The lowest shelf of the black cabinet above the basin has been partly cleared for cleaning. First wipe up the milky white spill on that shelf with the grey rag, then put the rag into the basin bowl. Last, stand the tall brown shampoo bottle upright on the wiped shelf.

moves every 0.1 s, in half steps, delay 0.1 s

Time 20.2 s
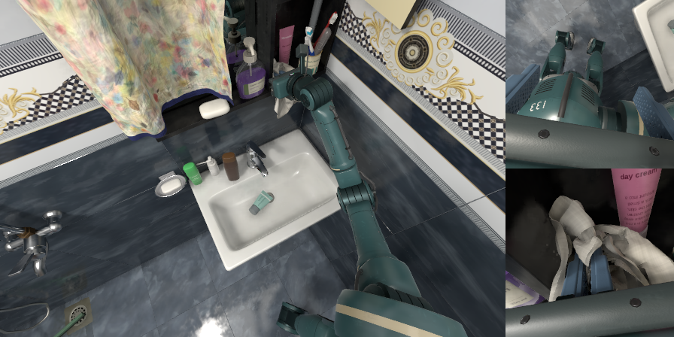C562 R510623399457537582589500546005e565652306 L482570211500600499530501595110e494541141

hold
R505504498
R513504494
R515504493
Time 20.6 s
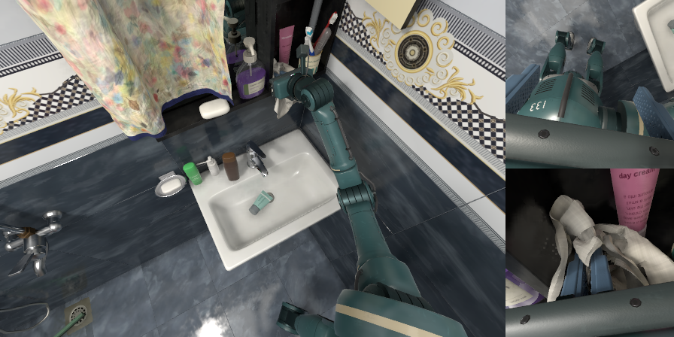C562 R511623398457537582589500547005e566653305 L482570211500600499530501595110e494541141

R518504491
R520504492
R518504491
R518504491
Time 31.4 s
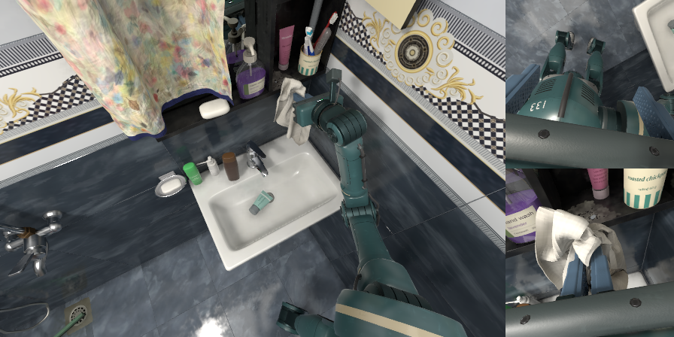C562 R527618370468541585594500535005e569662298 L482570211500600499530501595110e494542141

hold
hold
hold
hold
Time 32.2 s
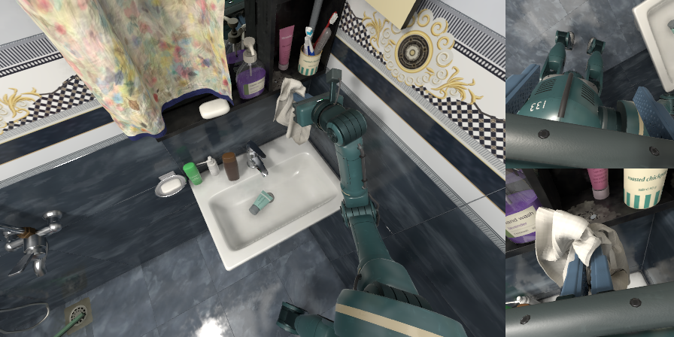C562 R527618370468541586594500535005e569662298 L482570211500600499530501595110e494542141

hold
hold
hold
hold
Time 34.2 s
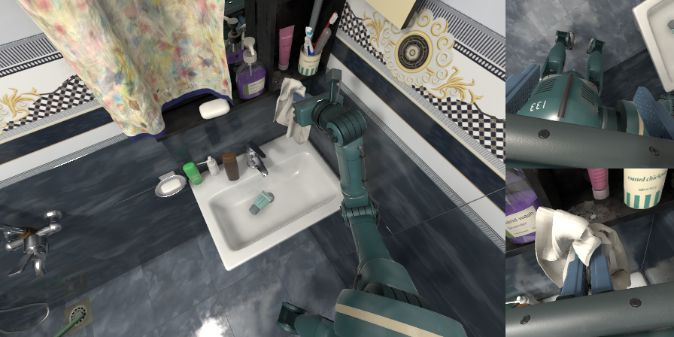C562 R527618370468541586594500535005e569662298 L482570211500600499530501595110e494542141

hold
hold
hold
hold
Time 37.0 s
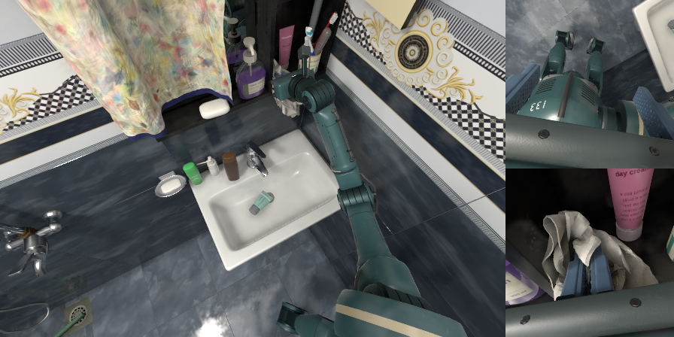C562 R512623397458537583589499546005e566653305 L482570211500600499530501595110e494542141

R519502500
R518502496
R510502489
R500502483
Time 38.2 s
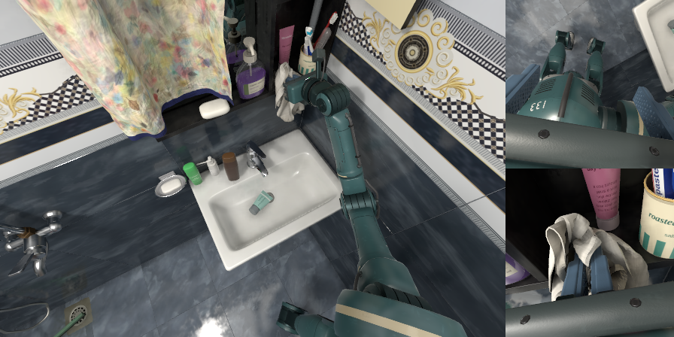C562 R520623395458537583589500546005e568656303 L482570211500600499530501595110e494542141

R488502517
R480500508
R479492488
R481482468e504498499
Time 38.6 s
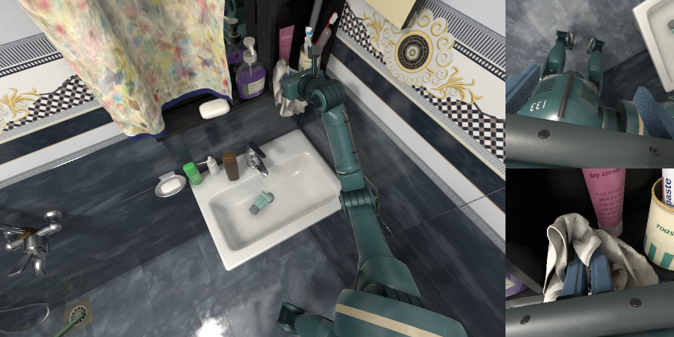C562 R517622396458538583589499545005e567654304 L482570211500600499530501595110e494542141

R493476447500502500500
R508476433498504499500
R529486423496510499500
R546494416496514499500
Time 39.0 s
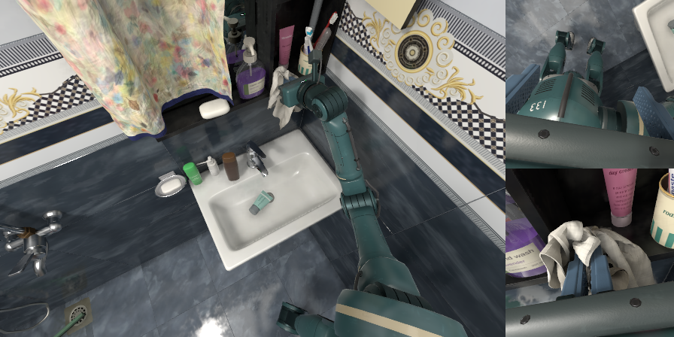C562 R519618382462538584591500542005e568657302 L482570211500600499530501595110e494541141

R548498423496512499500
R540498440496510499500
R522500465
hold
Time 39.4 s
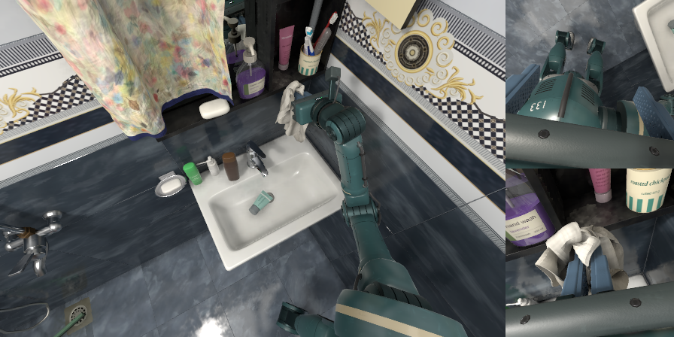C562 R527617369468540586594500535005e570662298 L482570211500600499530501595110e494541141

hold
hold
hold
R500500500500502500500
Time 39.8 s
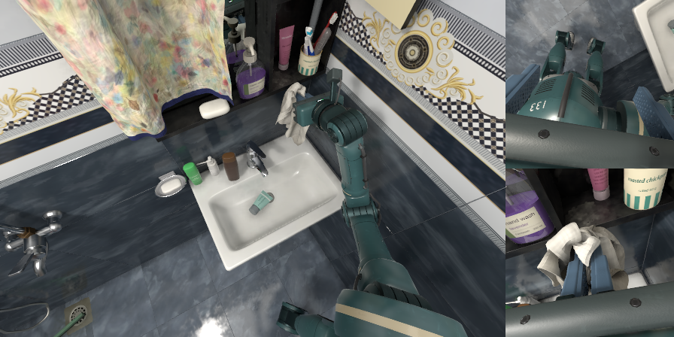C562 R527617369468541586594500535005e570662298 L482570211500600499530501595110e494541141

hold
hold
hold
hold
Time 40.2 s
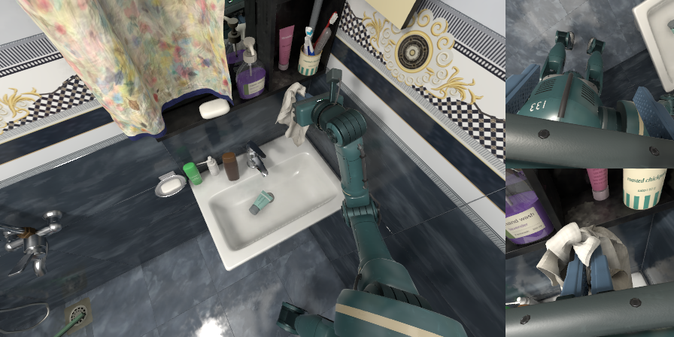C562 R527618369469541586594500534005e570662298 L482570211500600499530501595110e494541141

hold
hold
hold
hold
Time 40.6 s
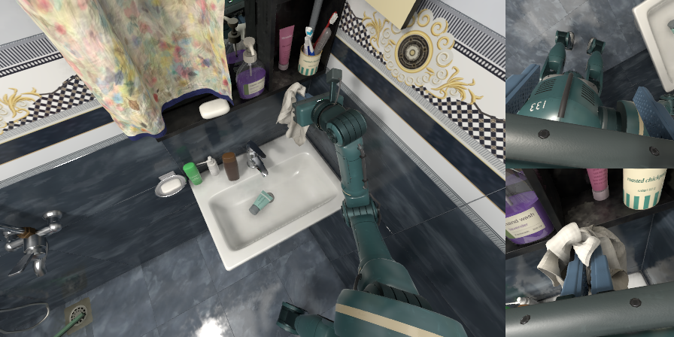C562 R527617369469541586594500534005e570662298 L482570211500600499530501595110e494541141

hold
hold
hold
hold
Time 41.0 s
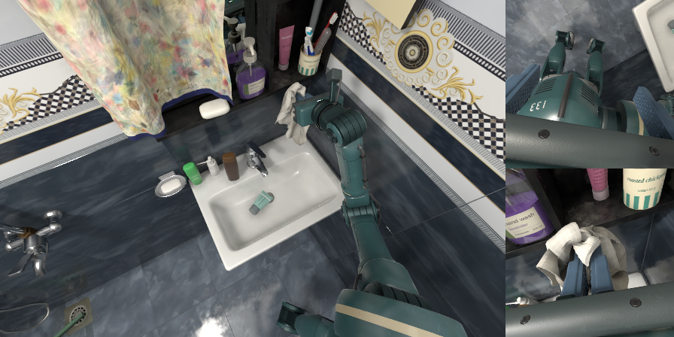C562 R527618369469541586594500534005e570662298 L482570211500600499530501595110e494541141

hold
hold
hold
hold
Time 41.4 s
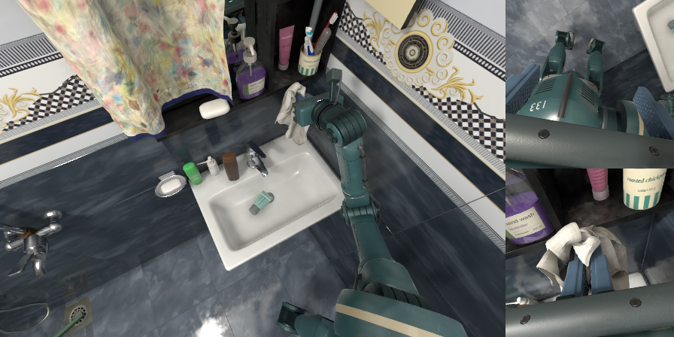C562 R527618369469541586594500534005e570662298 L482570211500600499530501595110e494541141

hold
hold
hold
hold
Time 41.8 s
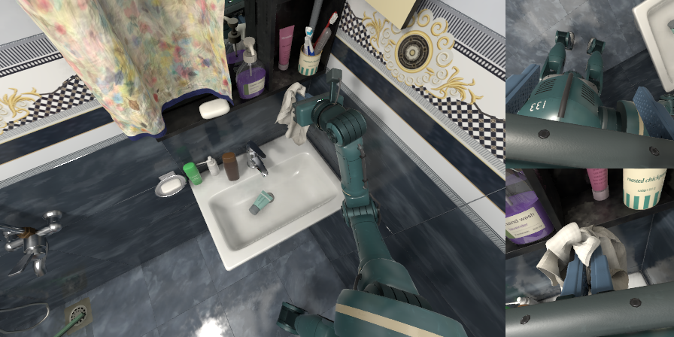C562 R527618369469541586594500534005e570662298 L482570211500600499530501595110e494541141

hold
hold
hold
hold
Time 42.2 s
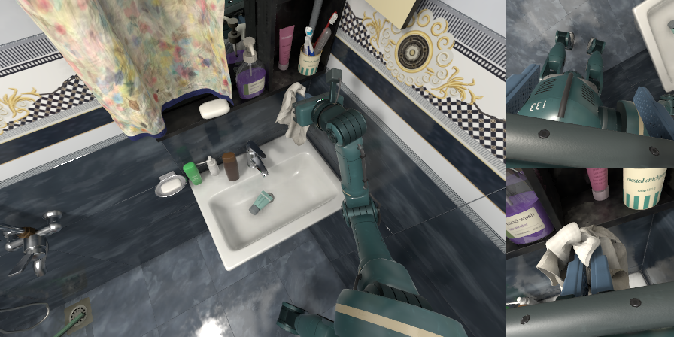C562 R527618369469541586594500534005e570662298 L482570211500600499530501595110e494541141

hold
hold
hold
hold
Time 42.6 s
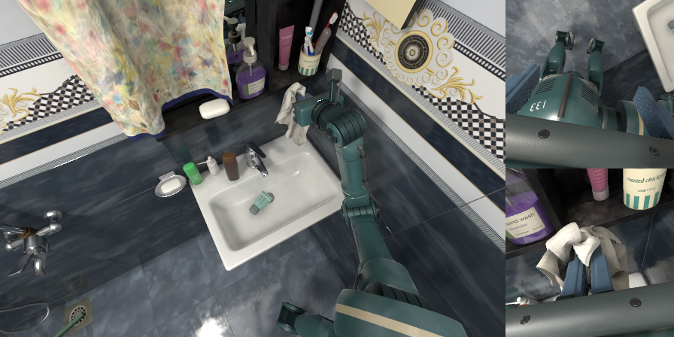C562 R527618369469541586594500534005e570662298 L482570211500600499530501595110e494541141

hold
hold
hold
hold
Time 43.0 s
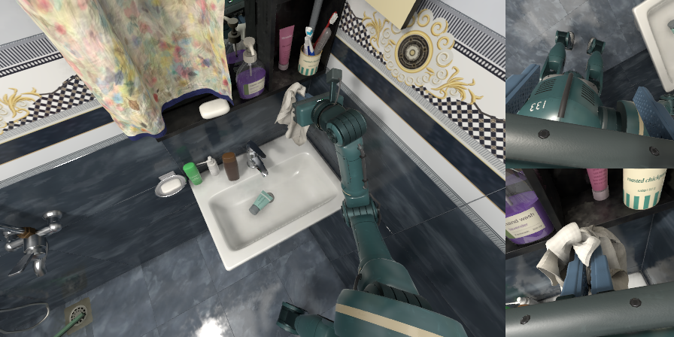C562 R527618369469541586594500534005e570662298 L482570211500600499530501595110e494541141

R508534494491502497500
R515570486481504493500
R521596482475506492500
R524606481474506491500e517536462
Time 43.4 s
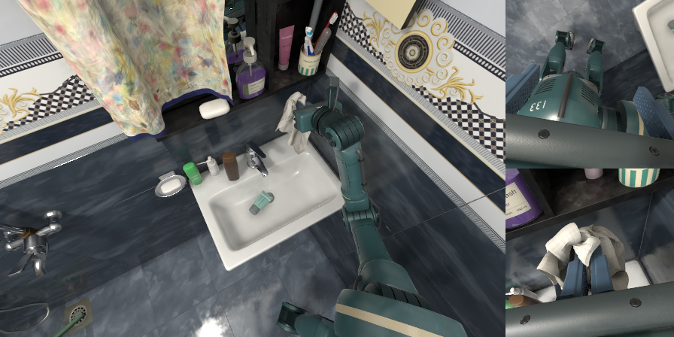C562 R529630367473551581595500532005e571667294 L482570211500600499530501595110e494541141

R522612480472506490500
R522612478470508490500
R521612476472508490500
R517610474475508493500
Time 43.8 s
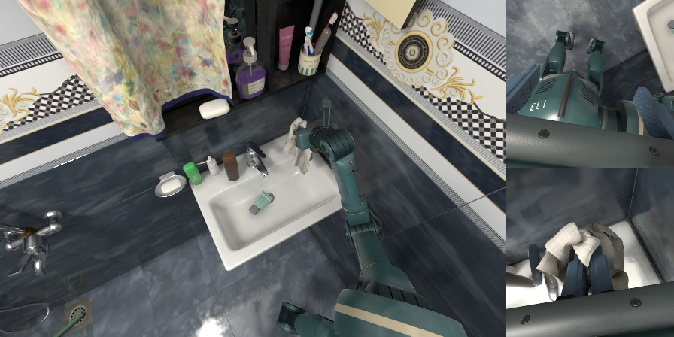C562 R534655362481569570596500527005e574674285 L482570211500600499530501595110e494542141

R514610473477508494500
R510608472479506493500
R506610470481508493500
R502608469484508497500
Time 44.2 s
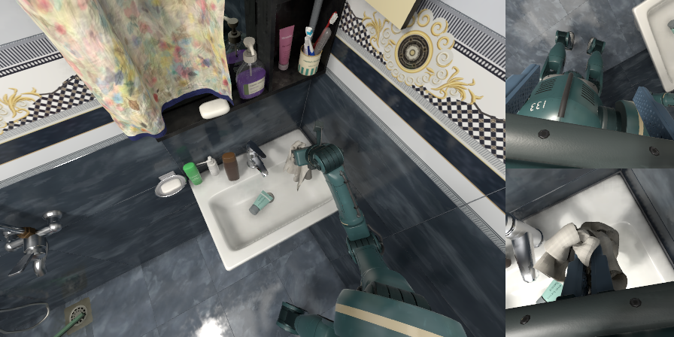C562 R536679356487580558598499522005e575680274 L482570211500600499530501595110e494542141

R500604468486508497500
R498604470486506497500e506518453
R496600475488506498500
R495598479490504499500
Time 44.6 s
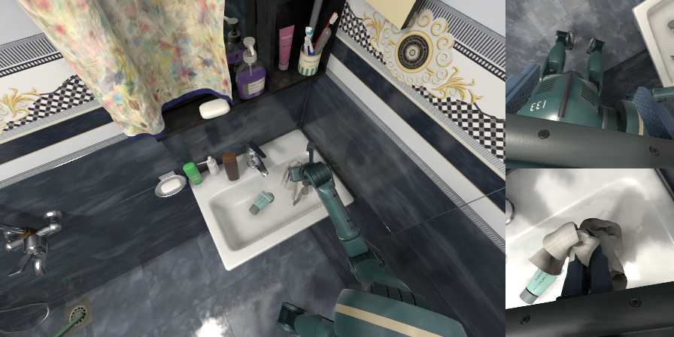C562 R535702350492586551599499517005e576685263 L482570211500600499530501595110e494542141

R494592481494502500500
R491588484496502499500
R491578489496502499500
R492564491496500499540
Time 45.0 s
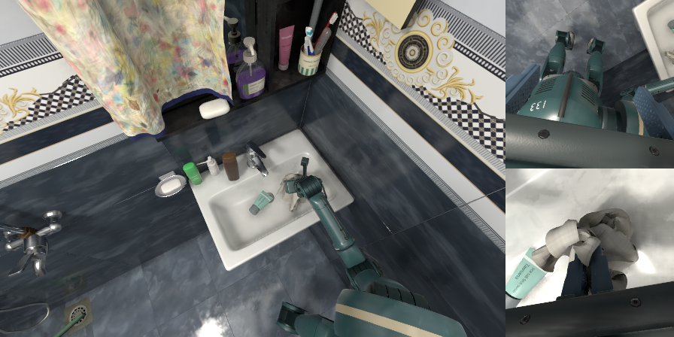C562 R533721347493588547599499516005e574687257 L482570211500600499530501595110e494542141

R496536494498500499540
R499510497500500500540
R500498500499500502540
R500498500500500500540
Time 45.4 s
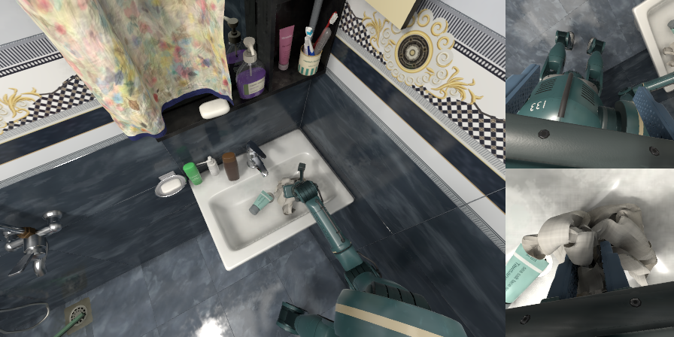C562 R533725346493588546599500516035e573688256 L482570211500600499530501595110e494542141

R500500500500500500540
R500500500500500500534
hold
hold
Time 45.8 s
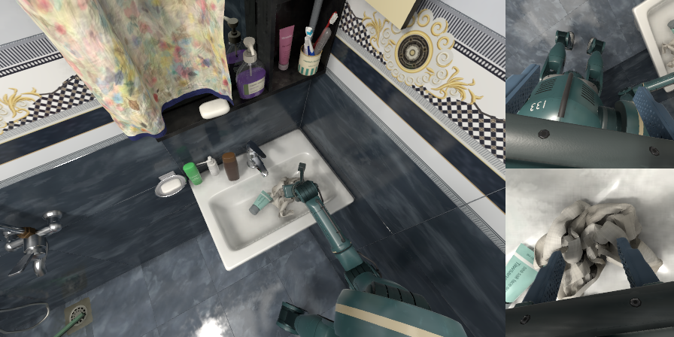C562 R533725346493588546599499516071e573688255 L482570211500600499530501595110e494542141

hold
hold
hold
hold
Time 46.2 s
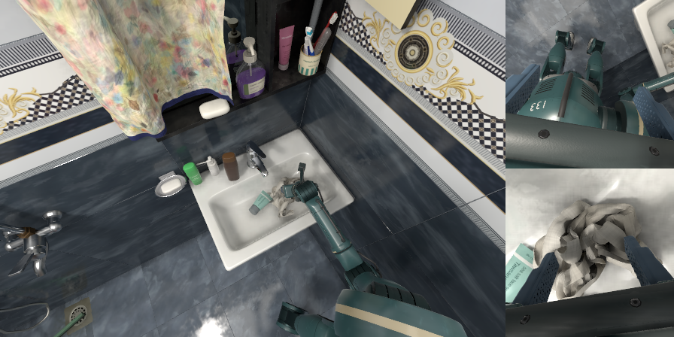C562 R533725346493588546599499516078e573688256 L482570211500600499530501595110e494542141

hold
hold
hold
hold
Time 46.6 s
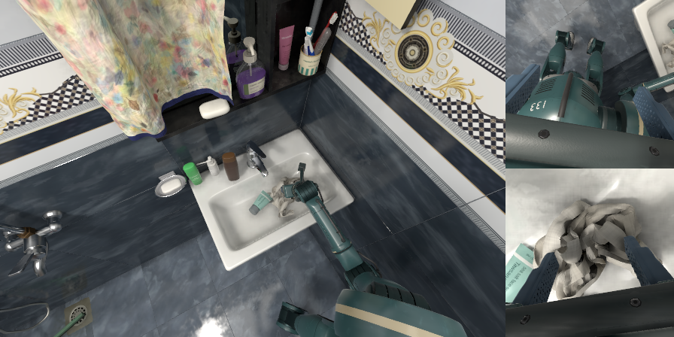C562 R533725346493588546599499516078e573688256 L482570211500600499530501595110e494542141

hold
R500468500502500501500
R497436501506500502500
R497424503516498503500
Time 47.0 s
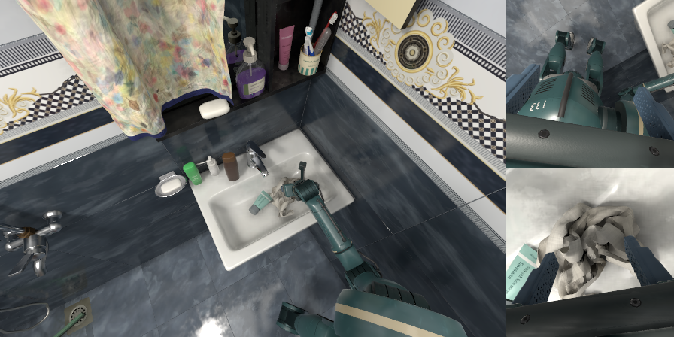C562 R533719346492587548599500516078e574687256 L482570211500600499530501595110e494542141

R494428504526496505500
R492440506532496507500
R490448505535496508500
R479452499535494508500
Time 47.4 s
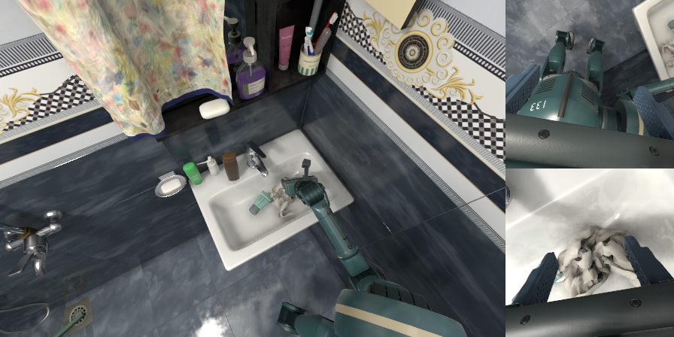C562 R531705347487574566598500519078e577688250 L482570211500600499530501595110e494542141

R465450492535492508500
R441450482532488507500
R421452473529488508500
R407460468525488507500
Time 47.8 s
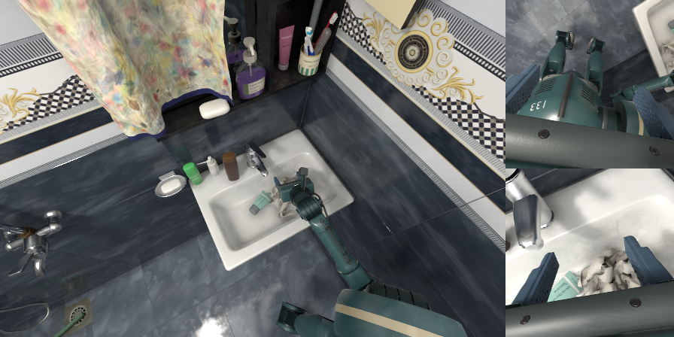C562 R519694343478555580596500526078e574689242 L482570211500600499530501595110e494542141

R399470467521490505500
R398480471519494507500
R397490475517498506500e436508482
R395498479517502506500e444504496
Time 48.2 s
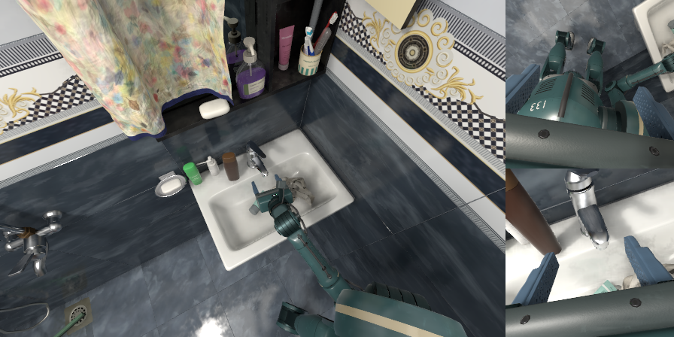C562 R497689337472542586595500531078e561692237 L482570211500600499530501595110e494542141

R398502482517506506500e451502508
R412504485515504505500e458500513
R436502489514502503500e466500507
R467500493e480500502
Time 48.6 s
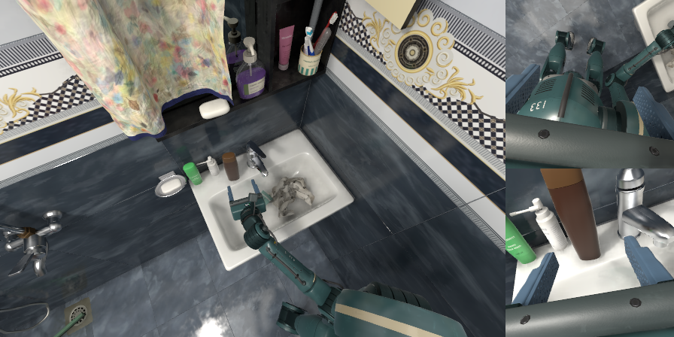C562 R478689333473530592596500528078e551692239 L482570211500600499530501595110e494542141

Re493500502
R500500500
hold
hold
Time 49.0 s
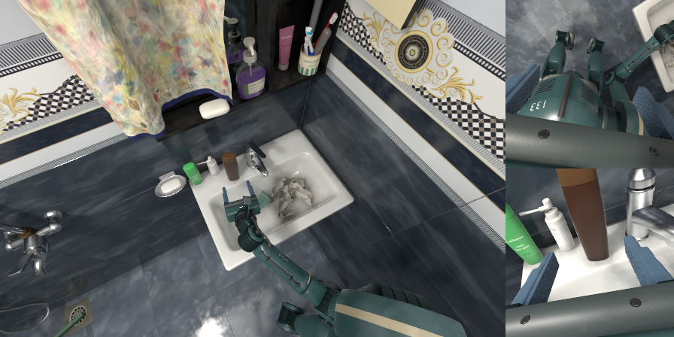C562 R477689333473530592596500528078e550692239 L482570211500600499530501595110e494542141

hold
hold
R501502503
hold
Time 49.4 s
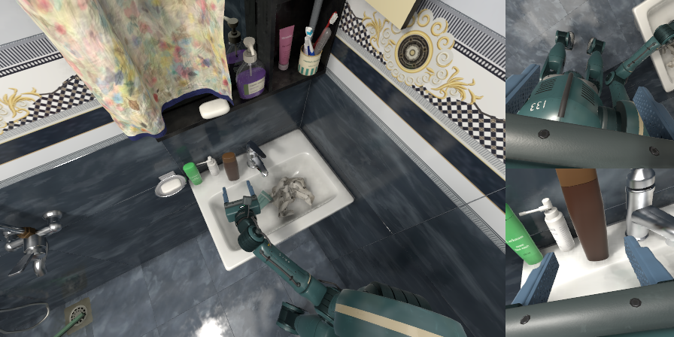C562 R477689333473530592596500528078e550692239 L482570211500600499530501595110e494542141

hold
hold
R494506523502502501500
R488512549503502503500
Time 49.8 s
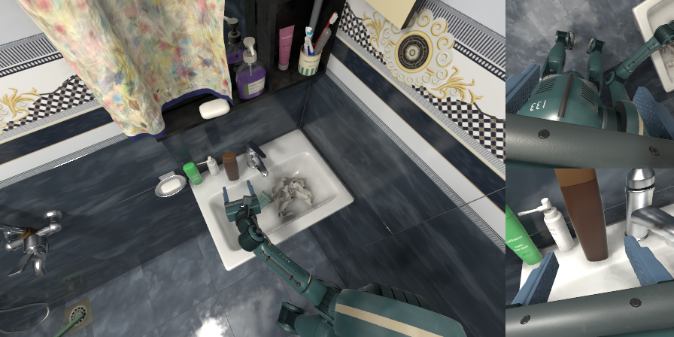C562 R476690335474529592596500527078e549692240 L482570211500600499530501595110e494542141

R482514564506500502500
R481514567
R480512565502498501500
R484510560
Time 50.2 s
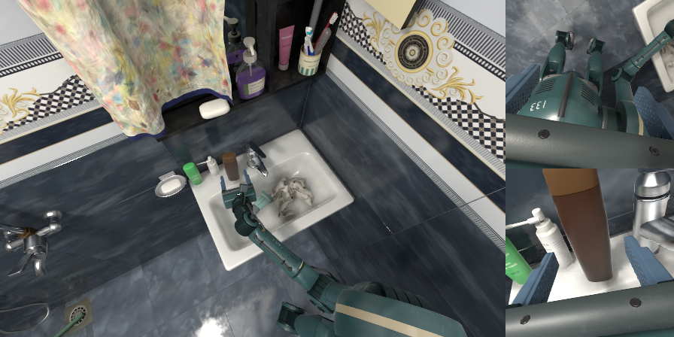C562 R472692349473526593596500528078e544691250 L482570211500600499530501595110e494542141

R487508550
R488504542
R492502525
hold
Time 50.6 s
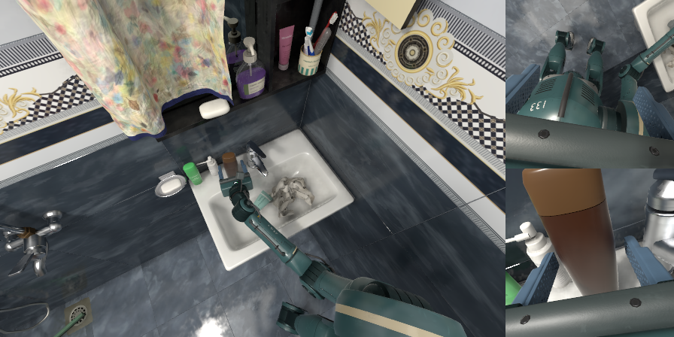C562 R470694358473526593596500528078e540689257 L482570211500600499530501595110e494542141

hold
R502500501500500500495
R500500500e505500504
R500500500500500500495e503500503
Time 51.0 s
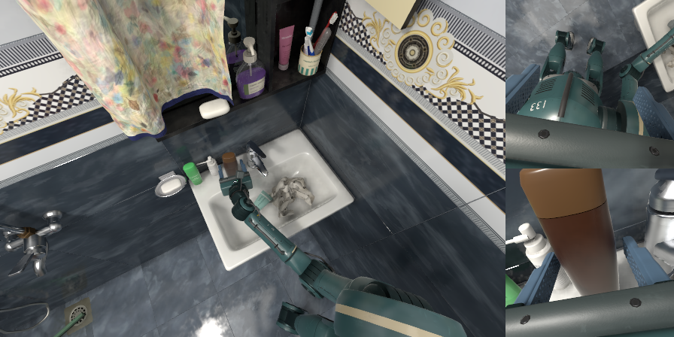C562 R470694358473526593596500528073e540689257 L482570211500600499530501595110e494542141

Re502500501
R500500500500500500495
hold
R500500500500500500495
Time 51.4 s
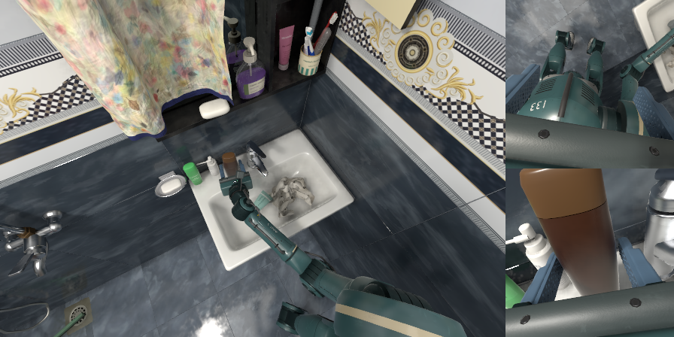C562 R470694358473526593596500528064e541689257 L482570211500600499530501595110e494542141

hold
R500500500500500500495
hold
R500500500500500500495
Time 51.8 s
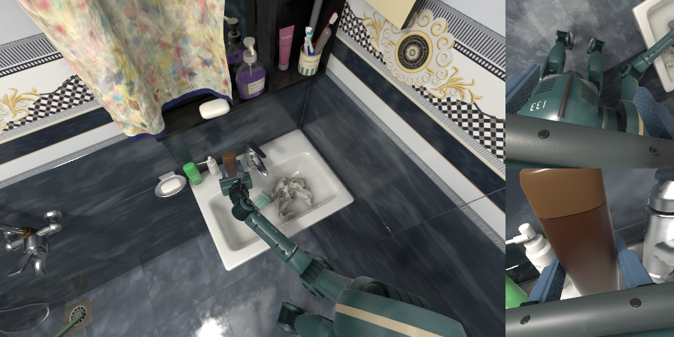C562 R470694358473526593596500528054e541689257 L482570211500600499530501595110e494542141

hold
hold
hold
R500500500500500500495
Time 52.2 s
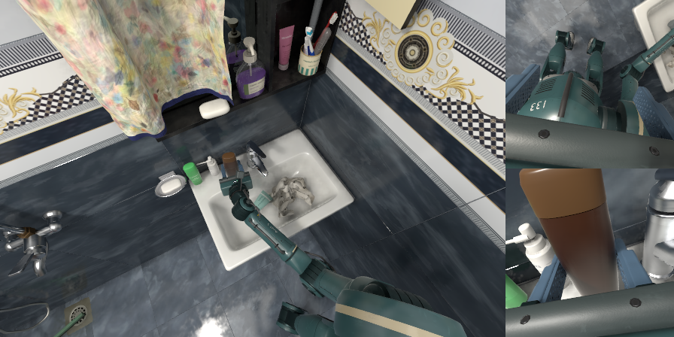C562 R470694358473526593596500528053e541689257 L482570211500600499530501595110e494542141

hold
R498500499
hold
hold
